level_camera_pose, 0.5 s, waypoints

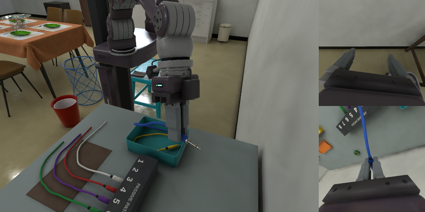R 40 279 281, 5 90 -43, 70 27 66, 12. L 221 458 1400, 71 61 -35, -51 11 -85, 94. Base. Camera 559, 0 59 81, 100 0 0
R510570320505590457570527566012 L555614600571561465449511415094 B500500500

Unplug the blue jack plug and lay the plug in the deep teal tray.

R529590335531590469567502574000 L555615600
